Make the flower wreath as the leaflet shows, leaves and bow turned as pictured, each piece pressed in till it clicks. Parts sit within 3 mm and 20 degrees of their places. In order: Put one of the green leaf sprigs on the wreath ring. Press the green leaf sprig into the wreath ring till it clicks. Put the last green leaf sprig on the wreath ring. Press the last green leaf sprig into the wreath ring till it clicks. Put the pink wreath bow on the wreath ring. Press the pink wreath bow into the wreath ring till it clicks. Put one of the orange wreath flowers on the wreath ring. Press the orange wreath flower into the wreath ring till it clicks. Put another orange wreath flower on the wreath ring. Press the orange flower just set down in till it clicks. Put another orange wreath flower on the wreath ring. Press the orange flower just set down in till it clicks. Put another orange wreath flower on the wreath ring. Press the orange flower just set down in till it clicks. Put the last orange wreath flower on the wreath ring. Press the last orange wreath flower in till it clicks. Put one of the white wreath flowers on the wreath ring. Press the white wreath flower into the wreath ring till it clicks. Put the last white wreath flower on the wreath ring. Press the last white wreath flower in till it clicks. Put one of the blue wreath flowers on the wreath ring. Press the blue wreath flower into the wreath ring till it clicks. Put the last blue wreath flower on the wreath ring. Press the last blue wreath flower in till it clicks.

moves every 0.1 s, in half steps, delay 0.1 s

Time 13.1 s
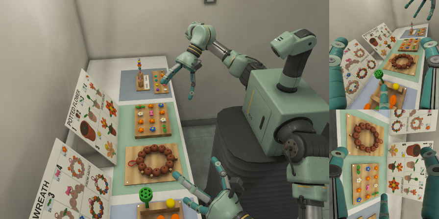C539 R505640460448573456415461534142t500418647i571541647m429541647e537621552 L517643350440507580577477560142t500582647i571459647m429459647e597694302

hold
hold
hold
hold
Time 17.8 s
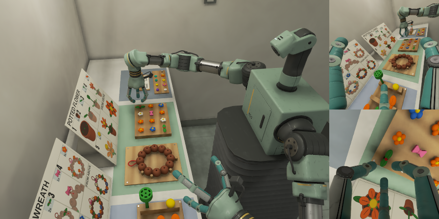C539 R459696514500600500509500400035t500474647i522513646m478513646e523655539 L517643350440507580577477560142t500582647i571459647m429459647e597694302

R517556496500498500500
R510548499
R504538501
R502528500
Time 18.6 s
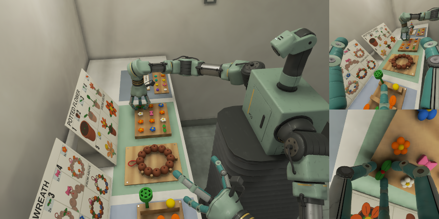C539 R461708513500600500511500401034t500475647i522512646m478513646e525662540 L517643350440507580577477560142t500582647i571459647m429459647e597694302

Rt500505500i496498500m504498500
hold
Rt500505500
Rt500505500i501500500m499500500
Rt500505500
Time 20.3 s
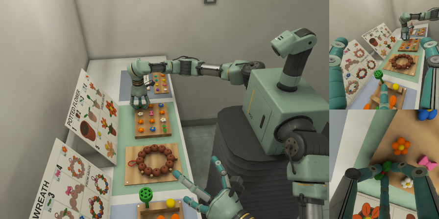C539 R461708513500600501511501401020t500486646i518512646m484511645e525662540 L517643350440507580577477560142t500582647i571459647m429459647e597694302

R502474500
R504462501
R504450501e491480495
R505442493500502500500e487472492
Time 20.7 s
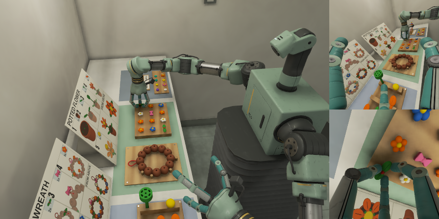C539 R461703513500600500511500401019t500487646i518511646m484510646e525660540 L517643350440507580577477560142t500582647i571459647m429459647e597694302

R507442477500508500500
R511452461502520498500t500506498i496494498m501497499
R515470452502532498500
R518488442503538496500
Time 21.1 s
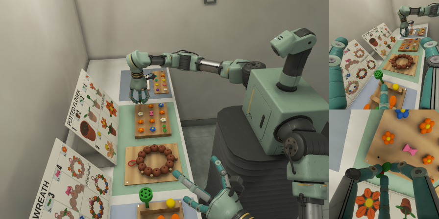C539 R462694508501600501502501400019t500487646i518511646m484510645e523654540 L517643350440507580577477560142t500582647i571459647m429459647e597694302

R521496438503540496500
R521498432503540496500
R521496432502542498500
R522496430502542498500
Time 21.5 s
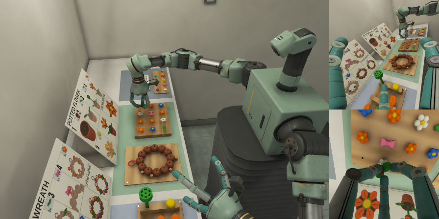C539 R466694496503600503476503403019t500487647i518510646m484510645e520649536 L517643350440507580577477560142t500582647i571459647m429459647e597694302

R521498432503542496500
R521498432503542496500i497494498m500497499
R521498432503542496500
R521498432504542499500
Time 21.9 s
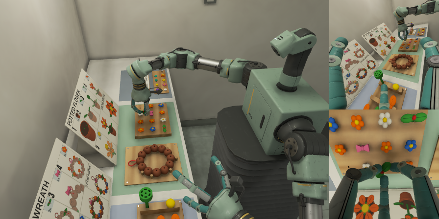C539 R470693483506600504451506413019t500487647i518510646m484509645e516645531 L517643350440507580577477560142t500582647i571459647m429459647e597694302

R521498432502542498500e478488457
R521498432502540498500
R521496432503540496500
R521496432503540496500
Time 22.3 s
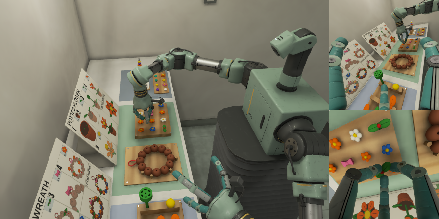C539 R473694470508600504430509430019t500487647i518510646m484510645e513642524 L517643350440507580577477560142t500582647i571459647m429459647e597694302

R521498432502542498500
R521498434502542498500m499497500
R521498434502542498500
R521496434502542498500
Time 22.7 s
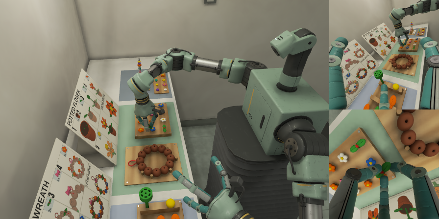C539 R477693457511599504413511452019t500487647i518510646m484509645e509637515 L517643350440507580577477560142t500582647i571459647m429459647e597694302

R521498434502542498500
R519498438502540498500e489492450
R517498448503540496500e490496454
R514506459502532498500
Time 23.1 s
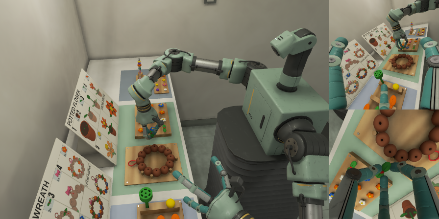C539 R480693444513599503404513477019t500487647i518510646m484509645e507634506 L517643350440507580577477560142t500582647i571459647m429459647e597694302

R510516469500518500500
R509520479
R505512491498502500500
hold
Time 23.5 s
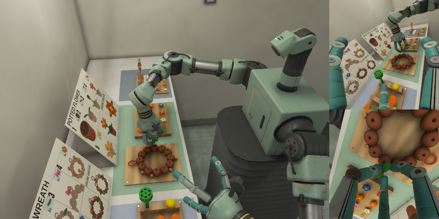C539 R482697438514599502402514488019t500487647i518510646m484509645e506635501 L517643350440507580577477560142t500582647i571459647m429459647e597694302

R502498502500500500500
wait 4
R501498504
hold
hold
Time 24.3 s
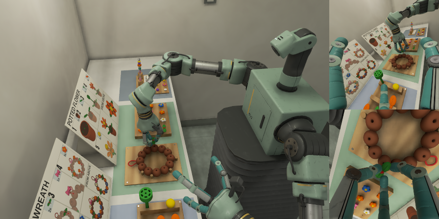C539 R482697439514599502402514488019t500487647i518510646m484509645e506635500 L517643350440507580577477560142t500582647i571459647m429459647e597694302

hold
R502502500513500496500
R504506499525500493500
R505508495534500490500
R505510495532500490500
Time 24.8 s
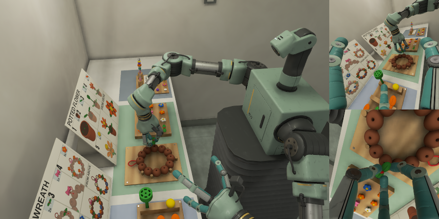C539 R482698439516598509402517489019t500487647i518510646m484509645e505634496 L517643350440507580577477560142t500582647i571459647m429459647e597694302

R502508498521500493500t501507497m499497500
R502508502
R501508504502500500500
R501508504
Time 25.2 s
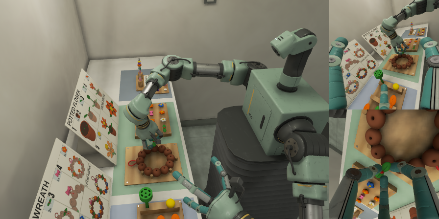C539 R482700438521595523403524492019t500487647i518510646m483509646e505633485 L517643350440507580577477560142t500582647i571459647m429459647e597694302

R502510502
R502510500
hold
hold
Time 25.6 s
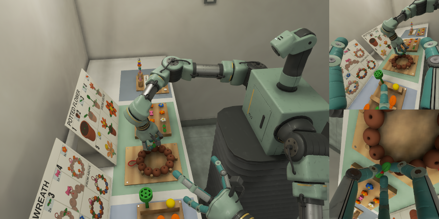C539 R482702438521595523403523493019t500487647i518510646m483509646e505634485 L517643350440507580577477560142t500582647i571459647m429459647e597694302

hold
Rt501505498i498496499m499498500
R504494503498500502500t500502499i499499500m500499500
R503488505491500507500t500499500i501500500m499500500
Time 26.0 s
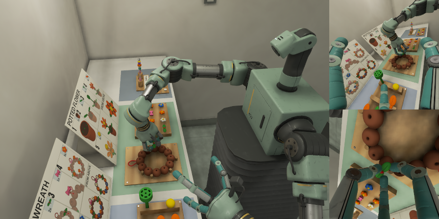C539 R482702438521595523403523492019t500487647i518510646m483509646e505634485 L517643350440507580577477560142t500582647i571459647m429459647e597694302

R503480505484498514500t500498500i502501500m498501500
R501478506477498519500t500497500i503501500m496502500
R499480506475498521500t500496500i504502500m495503500
R487486504475498523500t500490499i505503500m495503500
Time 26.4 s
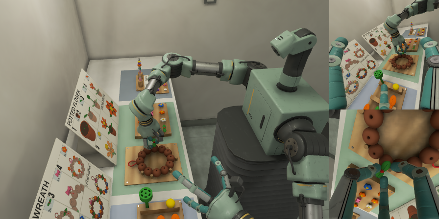C539 R482699438510599511401511489026t500483647i521512646m480511646e505633496 L517643350440507580577477560142t500582647i571459647m429459647e597694302

R477492503477496521500t500491500i503502501m498502501
R477500503484498514500t500494500i500500501
R485506504i499499500
R494512503
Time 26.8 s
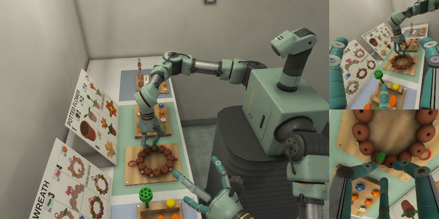C539 R478699438500600501401500487036t500474647i523514647m478513647e506636502 L517643350440507580577477560142t500582647i571459647m429459647e597694302

R498518502
R502524502
R502522502
R502522502
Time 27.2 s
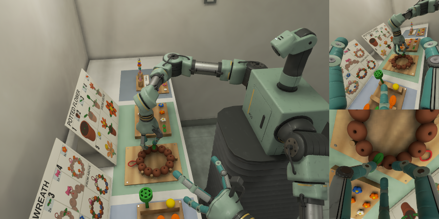C539 R478701438500600500401500487035t500475646i522513646m478513647e506638503 L518643350440507580577477560142t500582647i571459647m429459647e597694302

R500518502
R500504502
R501490506500500502500t500498502
R509472521e505490523
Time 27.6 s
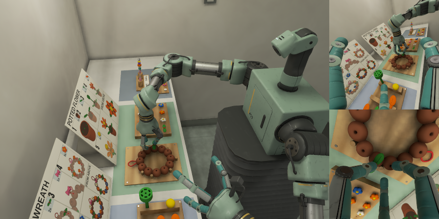C539 R478702438501600500401501487035t500475646i522513646m478513647e506639502 L517643350440507580577477560142t500582647i571459647m429459647e597694302

R522460543
R540464574500502502500
R551482596500504500500t500501500
R556496607500504500500
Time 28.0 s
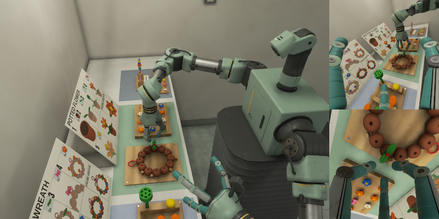C539 R482696448500600500401500488036t500474647i522513646m478513647e508635511 L517643350440507580577477560142t500582647i571459647m429459647e597694302

R554502606500504500500
R549514596
R541526580500502498500
R527542550500502498500
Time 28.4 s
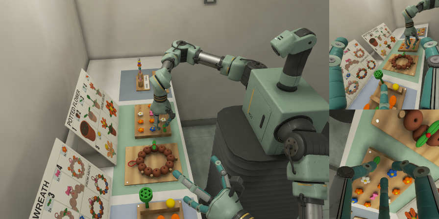C539 R493699468499600500401499490035t500474647i522513646m478513647e518636534 L517643350440507580577477560142t500582647i571459647m429459647e597694302

R513546522
R503542505
R502532502e496530497
R502516500e499520496
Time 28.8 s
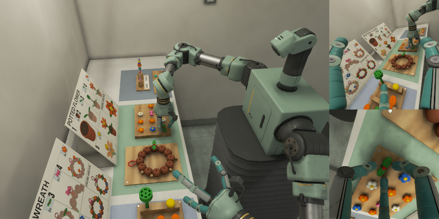C539 R494706471500600500400500491035t500475647i522513646m478513647e520640536 L517643350440507580577477560142t500582647i571459647m429459647e597694302

Re498510498
R502498500
hold
hold
hold
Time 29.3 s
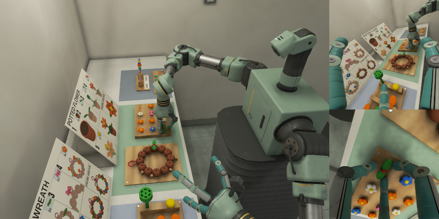C539 R494708471500600500400500491035t500475647i522513646m478513647e520643536 L517643350440507580577477560142t500582647i571459647m429459647e597694302

R500502500t500505499i497498500m504498500
R500504498t500506499i496498500m504497500
R500504498t500506500m504497500
Rt500505500i496498500m504497500
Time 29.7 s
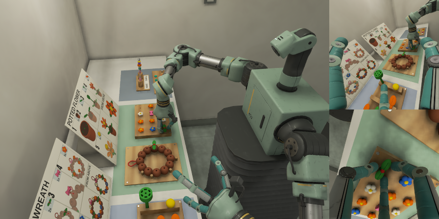C539 R494708471500600500400500491028t500479646i520511646m480511647e519643536 L517643350440507580577477560142t500582647i571459647m429459647e597694302

Rt500504500i496498500m505498500
Rt500505500i496497500m505498500
Rt500501500i500499500m501500500
Rt500503498i497497498m504498498
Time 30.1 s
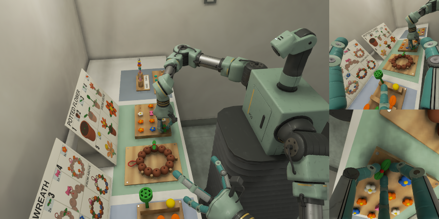C539 R494708470500600500400500491021t500483647i517510647m483510647e519643536 L517643350440507580577477560142t500582647i571459647m429459647e597694302

Rt500506497i493495496m507495496
hold
hold
Ri497496499m504495498
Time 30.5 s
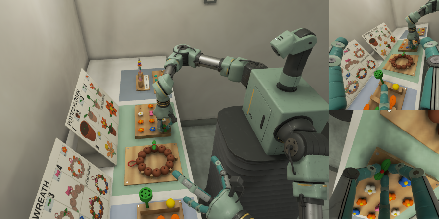C539 R494708470500600500400500491016t500484646i513509645m486509646e519643536 L517643350440507580577477560142t500582647i571459647m429459647e597694302

hold
hold
R502494502i498495498m503494498
R502488502
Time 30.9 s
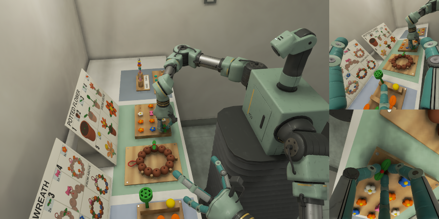C539 R494708470500600500400500491016t500484646i513509645m486509646e519643536 L517643350440507580577477560142t500582647i571459647m429459647e597694302

R502478502
R504468501
R502456502i500497499m502495498
R501448496
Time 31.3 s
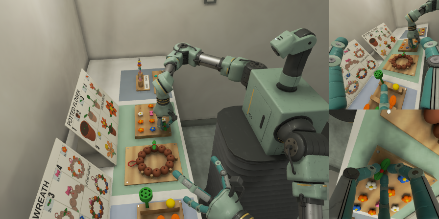C539 R494703470500600500400500491015t500483647i513508645m487508645e519639536 L517643350440507580577477560142t500582647i571459647m429459647e597694302

R498442473500500498500
R494444441501500496500t500507497m500495499
R490462410501500494500
R487482391501498494500e452490396
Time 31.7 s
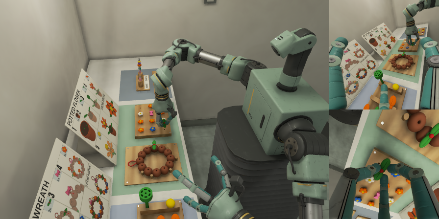C539 R493694461502600500400502491016t500483647i513508645m486507645e515632527 L517643350440507580577477560142t500582647i571459647m429459647e597694302

R488496383501498492500
R488498381501500492500i501496500
R488498381501500494500
R486496383499500494500
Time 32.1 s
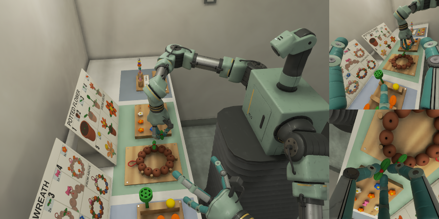C539 R490693441507600501401507490016t500483647i513508645m486507645e509631510 L517643350440507580577477560142t500582647i571459647m429459647e597694302

R486498383499500494500
R486498383499500494500e491512372
R489498389499498494500e499516377
R491500400499498494500e506518384
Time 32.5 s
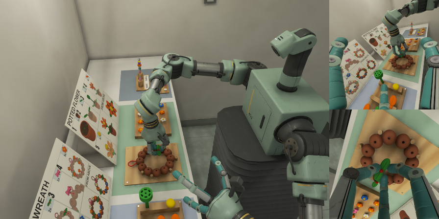C539 R487693416513599502401513490016t500483647i514508645m486507645e505632481 L517643350440507580577477560142t500582647i571459647m429459647e597694302

R494512428e508520414
R498522457e505526446
R498518486
hold
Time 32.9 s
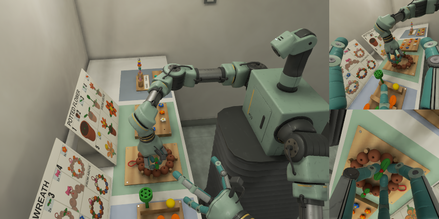C539 R486696406514599502402515489016t500483647i514508645m486507645e506634470 L517643350440507580577477560142t500582647i571459647m429459647e597694302

hold
hold
hold
R500502500495500493500
R498508502488500486500
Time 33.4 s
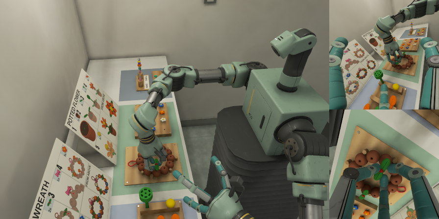C539 R486697406514599501402514489016t500483647i514508645m486507645e506635469 L517643350440507580577477560142t500582647i571459647m429459647e597694302

R498512502488500484500
R500514502489500488500
R502510502
R502510502
